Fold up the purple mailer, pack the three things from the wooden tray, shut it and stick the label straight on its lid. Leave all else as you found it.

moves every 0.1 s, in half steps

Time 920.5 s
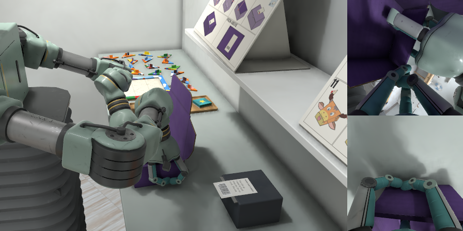C526 R497653461514599502407513534010t500485632i500498631m482511632e476588392 L477636460535570437583446487024t500465620i493504646m485495656e448613564

R500496500 Lm509499498
R500494500 Lt500505506m508498498
Lt500505505
Lt500507507m509498498
R500500500 Lt500504504
R500504500 Lt500505506m510497497
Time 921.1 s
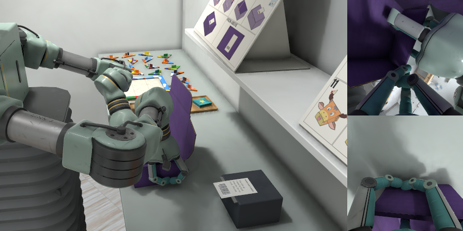C526 R497653461514599501407513534010t500485632i500498632m481511633e476587392 L477636460535570437583446488024t500465619i493504646m485494655e448613564

R500506500 Lt500507508
R500506500 Lt500504505
R500506500 Lt500505505
Lt500505506m510496498
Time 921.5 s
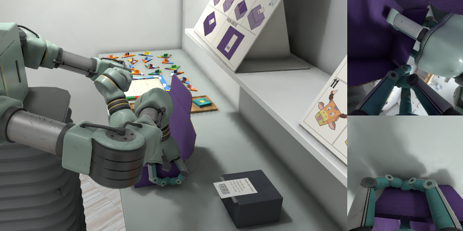C526 R497653461514599502407513534010t500485632i500498631m482511632e476588392 L477636460535569437583446488024t500465619i492504646m485494655e448613564

Lt500507508
Rm502499499 Lt500504505m510495498
Lt500505506
Lm511495498
Lt500507508
Lt500505506m512495498
Rt500502499i498501499 L496544505
R500498500 L496524502t500507508m511494498
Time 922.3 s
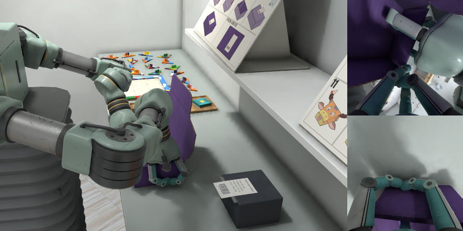C526 R497653461514599502407513534009t500485632i500498631m482511632e476588392 L477636460535570437584446488024t500465619i493503646m485494655e448613564

R500494500 L498502496t500505506
L499482494m511494498
L498466492t500507508m509496498
L495462494t500505505i543446499m503499499
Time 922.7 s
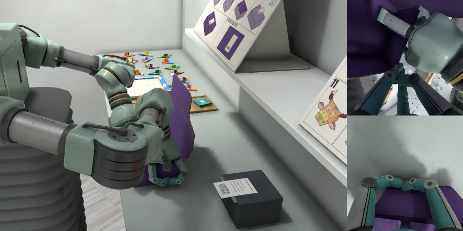C526 R497653461514599502407513533009t500486632i499499631m482512632e476587392 L478631458535571439585448487028t500469625i504483654m491484655e451609562

Rt500501500i498499499 L490466498t500502502m496507500
L489474505t500501503i536460493m493506501
L488482513t500498502m493505501
Li527476493
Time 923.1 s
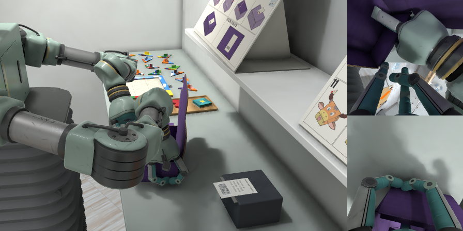C526 R497653461514599502407513534011t500486632i499499631m479513633e476587392 L477626458534572440585449487048t500470628i523457655m486492655e454604560

Rt500507495i491495492m512491492 L495498512t500497500i520483494
Rt500513491i485491484m521487485 Lt500498501i515486495
Rt500514490i483490481m524486482 L496504506t500500502i513489496
Rm524487483 Li510492498
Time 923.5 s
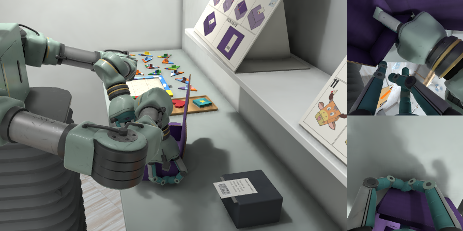C526 R497653461514599502407513534010t500489631i498498630m479512633e476587392 L477626459534572440585449487051t500468629i526455655m485492655e454604561

Ri484491482 Lt500499500i509496499
L496502505t500498499i507499500
R503498496498500501500 L496496502i506503501
R501498497 L496490502t500498500i504505501
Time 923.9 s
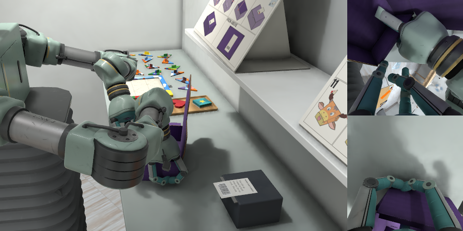C526 R497653461514599502407513534010t500489631i498498630m479511633e476587392 L477626459533573440585450486049t500466629i525460655m485492655e454604561

R499500498 L498480501t500498499i503507501
Rm523487483 L498472501t500499500i502508501
R497502499t500512491 L498470501t500501501i497515501
Rm520486484 L498474501i490517500
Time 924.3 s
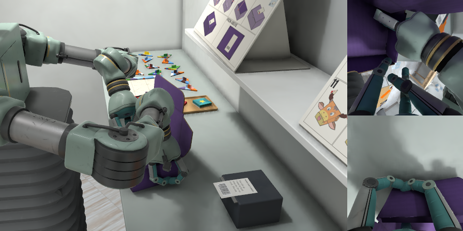C526 R497653461514599501407512534008t500488631i497497630m484513632e476587392 L477623459533573440585450486043t500466629i526473657m485492655e455601561

L498482501i489516499
Li490511499
Li493507499
R498498501
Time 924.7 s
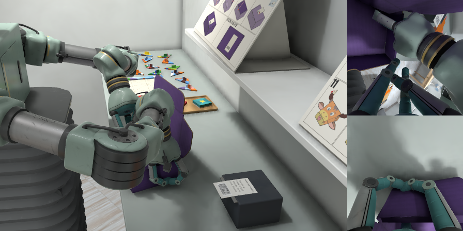C526 R497654461514599502407512534008t500488631i497497630m484514632e476588391 L477621460533573440585450486031t500467630i514487656m485492655e455600561

R498498501500500500500t500508494i487494487m515487489
Rt500504497i492497493m510490493
Rt500500499i497501497m505493497
Rt500497500i501504500m501496499
R497498499497500499500
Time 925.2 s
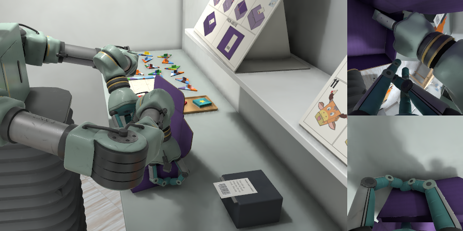C526 R497654461513599502407512534010t500485631i498498630m484513632e476588391 L477621459533573440585450486029t500467630i513488656m485492655e455600561

L497498499
R496498502
Rt500506497i492499494m509491494
Rt500512492i485495486m516487487
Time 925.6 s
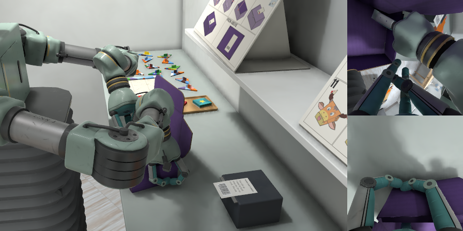C526 R497654461514599501407512534009t500486630i498497629m484513632e476587392 L477621459533573440585450486029t500467630i513488656m485492655e455600561

R498498501t500513491i483494483m519486484 L498498501499500498500
Rt500507495i488497490m514489490
Rt500502498i493501495m509492494
Rt500498501i498504500m504495498
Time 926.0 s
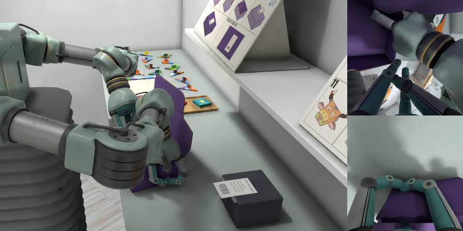C526 R497654461513599501407512534010t500486630i498497629m483512632e476588392 L477621459534573440585449486029t500467630i513488656m485492655e455600561

Rt500496501i501506501m501497499
Rt500497501i500506501
hold
Rt500504498i494501497m506493496
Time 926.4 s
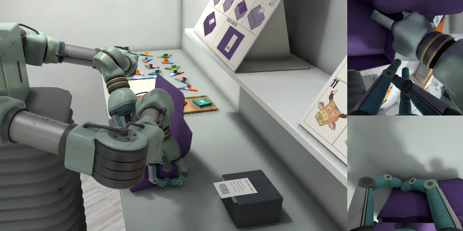C526 R497654461514599501407512534011t500483631i499499630m483513632e476587392 L477621459534573440585449486029t500467630i513488656m485492655e455600561

Rt500511494i488496490m513489490
Rt500515491i483493483m519486484
Rt500511493i485495486m517487486
Rt500506496i489498491m513490491
Rt500501499i494501496m508493495
Rt500497502i499505501m502496499
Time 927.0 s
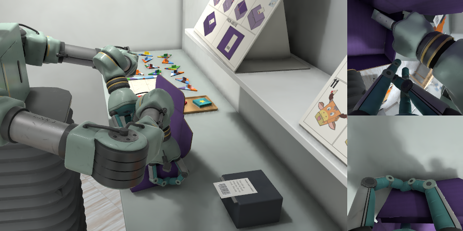C526 R497654461514599501407512534009t500486630i498497629m483512632e476588392 L477621459534573440585449486029t500467630i513488656m485492655e455600561

Rt500496502i500506502m501497500
Rm501497499
Rt500501499i497504499m504495497
Rt500508495i490498492m512490492
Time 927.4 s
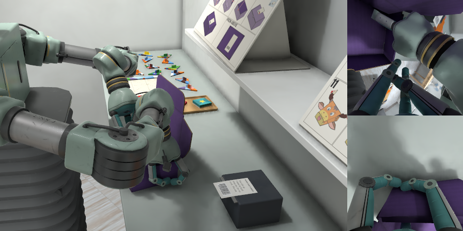C526 R497654461514599501407512534011t500483631i499498630m483513632e476587392 L477621459534573440585449486029t500467630i513488656m485492655e455600561

Rt500514491i484494484m518487485
Ri483494483m519486484
Rt500507495i488498489m514490489
Rt500502499i492501495m509493494
Rt500498501i497504500m504496498
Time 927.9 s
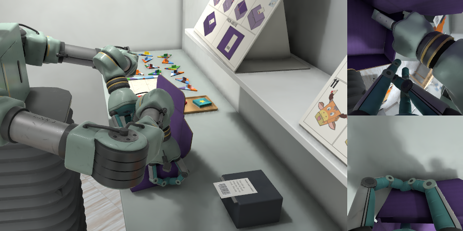C526 R497654461514599501407512534009t500486630i498497629m483512632e476588392 L477621459534573440585449486029t500467630i513488656m485492655e455600561

Rt500496502i500506502m501497499
Ri500506501
Rm501497499
Rt500506496i492500494m510492493
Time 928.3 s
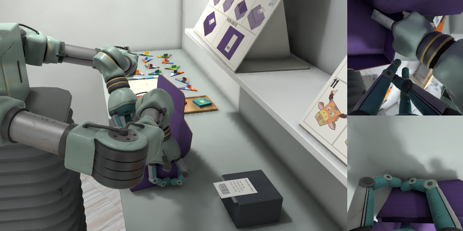C526 R497654461514599501407512534011t500483631i499499630m483513632e476587392 L477621459534573440585449486029t500467630i513488656m485492655e455600561

Rt500513492i485495486m517488487
Rt500514490i483494483m519486484
Rt500509494i485496487m517488487
Rt500504497i490499492m512491492
Rt500499500i495503497m507494496
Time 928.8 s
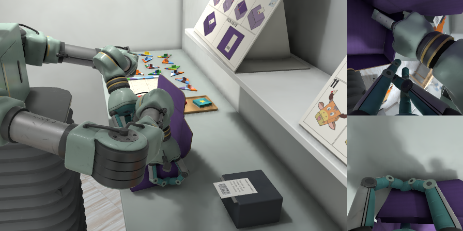C526 R497654461514599501407512534009t500486629i499497629m483512632e476588392 L477621459534573440585449486029t500467630i513488656m485492655e455600561

Rt500495502i500506502m501498499
hold
Rm501497499
Rt500504498i494501496m507493495
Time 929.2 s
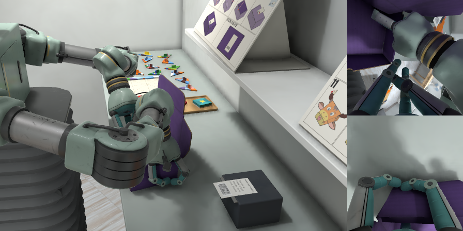C526 R497654461514599501407512534011t500482631i499499630m482513632e476587392 L477621459534573440585449486029t500467630i513488656m485492655e455600561

Rt500511494i487496489m515489490
Rt500515490i483493483m520486484
Rt500510494i486496487m517489487
Rt500504497i490499493m512492492
Rt500499500i495502498m506495496
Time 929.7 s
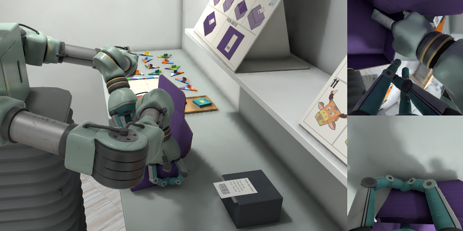C526 R497654461514599501407512534009t500487629i499497629m483511632e476588392 L477621459534573440585449486029t500467630i513488656m485492655e455600561

Rt500496502i500505502m501498499
Ri500506501
hold
Rt500504498i494501496m508494495
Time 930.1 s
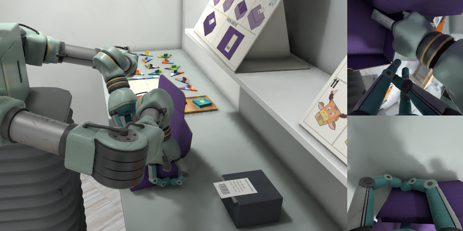C526 R497654461514599501407513534011t500483631i499499630m482512632e476587392 L477621459534573440585449486029t500467630i513488656m485492655e455600561

Rt500511493i487496489m515489489
Rt500515491i483493484m519486485
R497498499500504500500t500509494i486496488m516489488
R499498498499506498500t500504498i491499494m511492493
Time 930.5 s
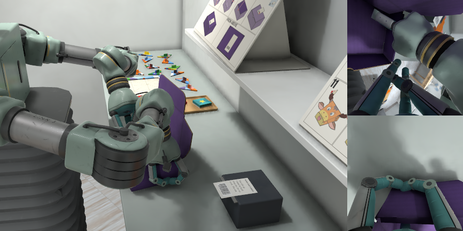C526 R497654461514599501407512534009t500487629i498497629m482511632e476588392 L477621459534573440585449486029t500467630i513488656m485492655e455600561

R501498497499512498500t500499500i496502498m506495496
R503496496499516498500t500496502i500505502m502498499
R504498494500522500500
R504498494500526500500t500498501i500505501
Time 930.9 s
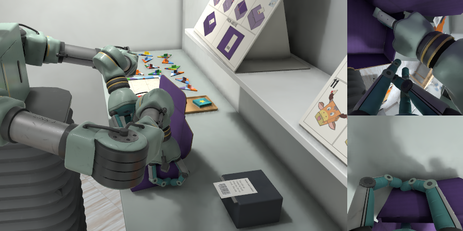C526 R497654460514599500410513541011t500483631i499498630m483513632e476588392 L477621459534573440585449486029t500467630i513488656m485492655e455600561

R502498495500528500500t500504498i494501496m507493496
R502498495500528500500t500511493i487496488m515488489
R501498497500524500500t500514490i483493483m519485484
R501498497500522500500t500509494i487496488m516488488
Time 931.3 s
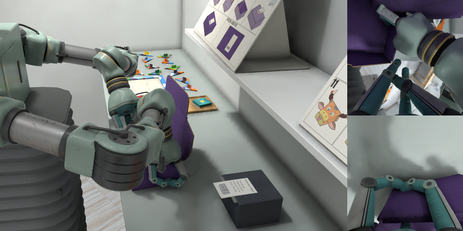C526 R498654459514599498416512553009t500487629i498497628m483513632e476589392 L477621459534573440585449486029t500467630i513488656m485492655e455600561

R501498497497516499500t500504498i492499494m511491493
R500498500497512499500t500499501i497503499m505494497
R500498500t500496502i501506502m501496499
Rt500496501
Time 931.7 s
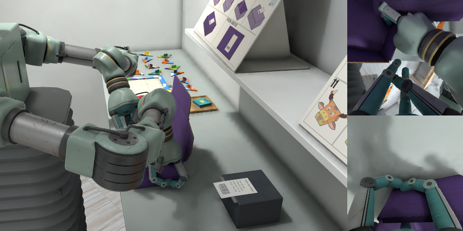C526 R498654459514599497420512559010t500485631i499498629m483513632e476589392 L477621459534573440585449486029t500467630i513488656m485492655e455600561

hold
Rt500504497i494501496m507493495
Rt500511493i487496489m514489489
Rt500515491i483493484m519486485
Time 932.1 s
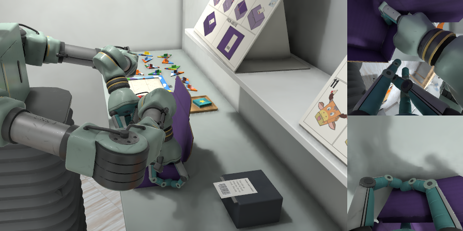C526 R498654459513599497421513560010t500486629i499497628m483512632e476589393 L477621459534573440585449486029t500467630i513488656m485492655e455600561

Rt500511494i485495487m517487487
Rt500506497i489498492m513490491
Rt500501499i494502496m508493495
Rt500497502i499505501m502497499
Rt500496502i501506502m501497499
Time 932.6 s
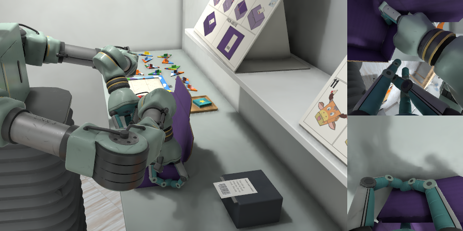C526 R498654459514599497421513560010t500484631i499498629m483512632e476589393 L477621459534573440585449486029t500467630i513488656m485492655e455600561

hold
hold
Rt500507496i492499494m510492493
Rt500513491i485495486m517488487
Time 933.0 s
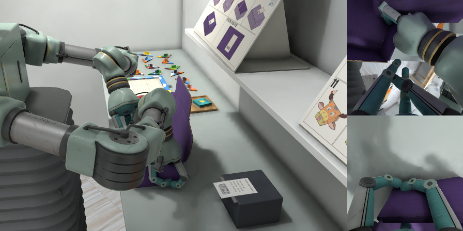C526 R498654459513599497421513559010t500485630i499497629m483512632e476589393 L477621459534573440585449486029t500467630i513488656m485492655e455600561

Rt500514490i483494483m519486484
Rt500507496i488497490m514489490
Rt500502499i493501495m509492494
Rt500498501i498504500m504496498
Rt500496502i500506502m501497499
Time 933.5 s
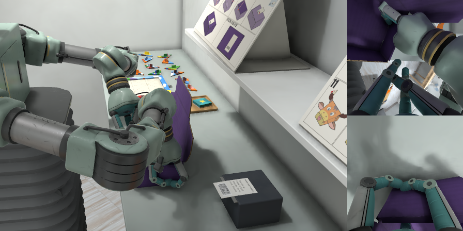C526 R498654459514599497421513560010t500485630i499497629m483512632e476589393 L477621459534573440585449486029t500467630i513488656m485492655e455600561

hold
hold
Rt500504497i494501496m507493495
Rt500511493i487496489m515489489
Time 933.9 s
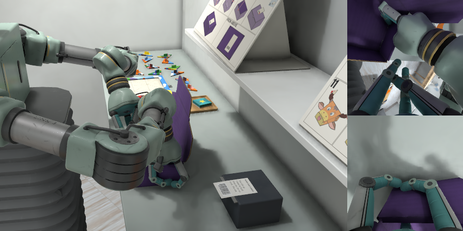C526 R498654459513599497421513559010t500485630i499498629m483512632e476589393 L477621459534573440585449486029t500467630i513488656m485492655e455600561

Rt500515490i483493483m520486484
Rt500509494i487496488m516489488
Rt500504498i491499494m511492493
Rt500499501i496503499m506495497
Rt500496502i500505502m502497499
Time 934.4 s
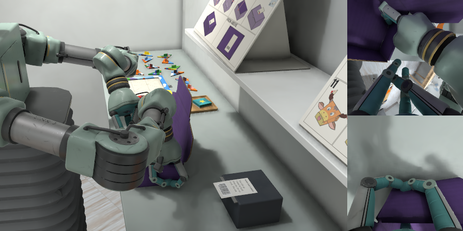C526 R498654459514599497421513560010t500486630i498497629m483512632e476589393 L477621459534573440585449486029t500467630i513488656m485492655e455600561

Ri500506502
Ri500505501
Rt500503498i496502497m506494496
Rt500509494i489497490m513490490
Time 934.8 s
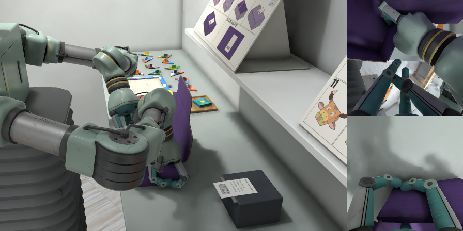C526 R498654459513599497421513560011t500483631i499498629m483512632e476589393 L477621459534573440585449486029t500467630i513488656m485492655e455600561

Rt500514490i483494483m520486484
Rt500510494i485496487m517488487
Rt500504498i490499493m512491492
Rt500500501i495503498m507494496
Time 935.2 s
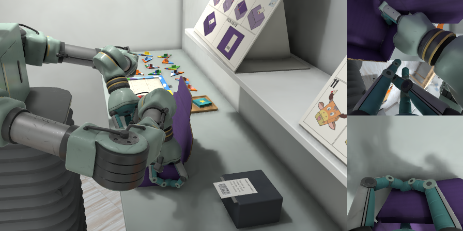C526 R498654459514599497421513560009t500486629i498497629m483512632e476589393 L477621459534573440585449486029t500467630i513488656m485492655e455600561

Rt500496502i500506502m501498499
Rt500496502
hold
Rt500505498i494500496m508493495
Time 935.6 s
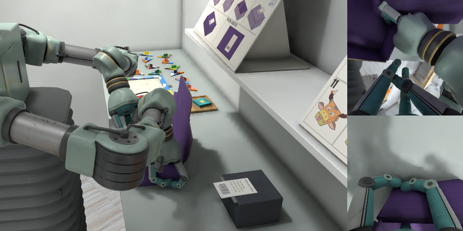C526 R498654459514599497421513560011t500482632i499499630m482513632e476589393 L477621459534573440585449486029t500467630i513488656m485492655e455600561

Rt500512493i487496488m516488489
Rt500515490i483493483m520486484
Rt500510493i485495486m518488486
Rt500505496i489498491m513491491
Rt500501499i494501496m508494495
Rt500496502i499505501m503497499
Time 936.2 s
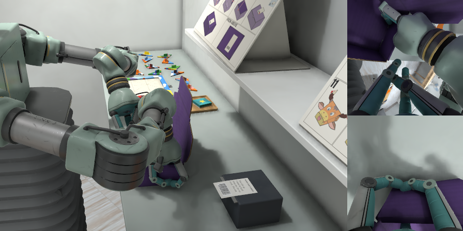C526 R498654459514599497421513560010t500486630i498497629m483512632e476589393 L477621459534573440585449486029t500467630i513488656m485492655e455600561

Rt500496502i500506502m502498499
hold
Rt500501499i497503499m504495497
Rt500508495i490498492m512490492
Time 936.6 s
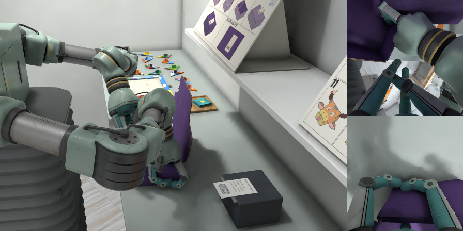C526 R498654459514599497421513559011t500483631i499498629m483513632e476589393 L477621459534573440585449486029t500467630i513488656m485492655e455600561

Rt500514491i484494484m519487485
Rt500513492i483494484m519487485
Rt500508495i487497489m516489489
Rt500503498i491500494m511492493
Rt500498501i496503499m505495497
Rt500495502i500506502m501498499
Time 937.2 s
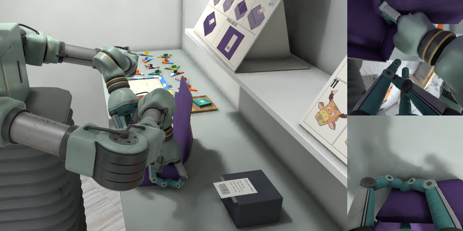C526 R498654459514599497421513560010t500485630i499497629m483512632e476589393 L477621459534573440585449486029t500467630i513488656m485492655e455600561

hold
hold
Rt500505498i494501496m508493495
Rt500512493i487496488m515489489
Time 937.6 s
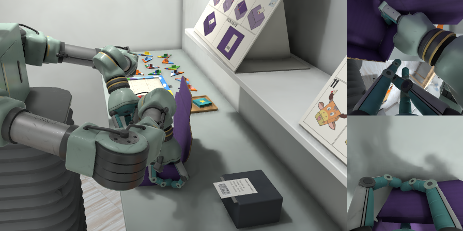C526 R498654459513599497421513560010t500485630i499498629m482512632e476589393 L477621459534573440585449486029t500467630i513488656m485492655e455600561

Rt500515490i483493483m520486484
Rt500511493i484495485m519488486
Rt500506496i489498490m514491490
Rt500501499i494501496m509494495
Rt500497501i499504500m503497498
Rt500496502i500506502m502498499
